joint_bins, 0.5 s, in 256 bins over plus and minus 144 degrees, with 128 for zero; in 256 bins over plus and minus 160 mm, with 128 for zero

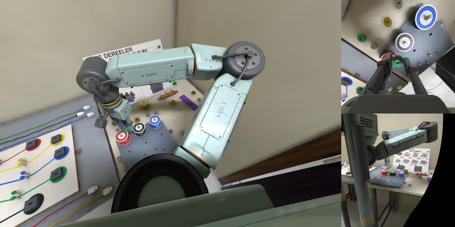R joints 48 108 -73 137 -65 88 -61, 505 129 912, 0 -1 -100, -48 -88 1, 27. Torso joints 618. Base. Head -10 54. Camera 228 -12 1338, 58 -10 -81, -17 -99 0

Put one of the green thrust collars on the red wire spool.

121 128 125 127 125 126 133 46 129 128 128 128 128 128
